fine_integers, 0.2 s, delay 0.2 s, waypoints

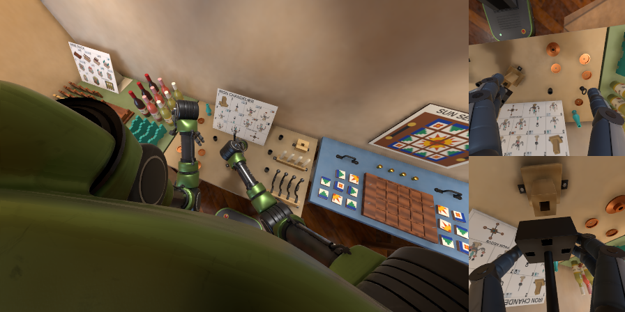R 497 190 996, 31 34 -89, -71 70 2, 66, tips 0 -41 145, 12 42 147, -12 42 147. L 404 402 1143, -1 -4 -100, 21 98 -4, 126, tips 0 75 145, 12 -74 147, -12 -74 147. Base. Camera 90 25 1827, 39 16 -91, 38 -92 0
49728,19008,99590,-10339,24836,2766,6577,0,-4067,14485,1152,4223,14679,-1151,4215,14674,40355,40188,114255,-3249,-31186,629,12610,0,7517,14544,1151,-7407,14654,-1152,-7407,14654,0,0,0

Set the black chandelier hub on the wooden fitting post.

49585,18991,99201,-10311,24896,2701,5126,0,-1429,13906,1151,1946,14339,-1152,1943,14338,40308,40173,114279,-3184,-31210,630,12610,0,7519,14542,1151,-7410,14652,-1151,-7410,14652,6,19,-3
